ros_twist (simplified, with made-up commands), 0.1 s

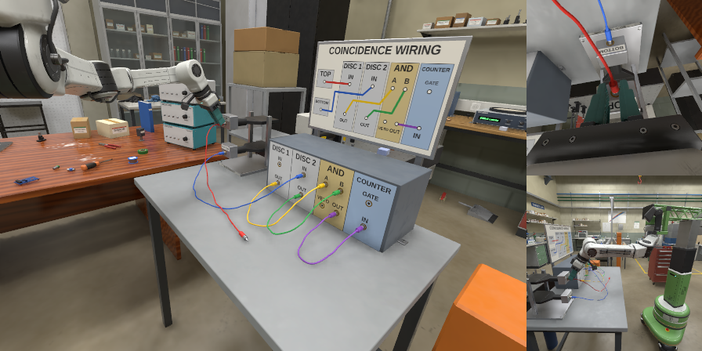R 1025 208 235, 51 -17 -84, 31 95 0, 20. Base. Camera 187 -531 457, 79 48 -39, 54 -84 5

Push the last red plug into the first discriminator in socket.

twist: {linear: {x: -0.186, y: -0.066, z: 0.035}, angular: {x: 0.00, y: 0.00, z: -0.53}}
gripper: {position: 0.020}
cmd_vel: {linear: {x: 0.000, y: 0.000}, angular: {z: 0.00}}
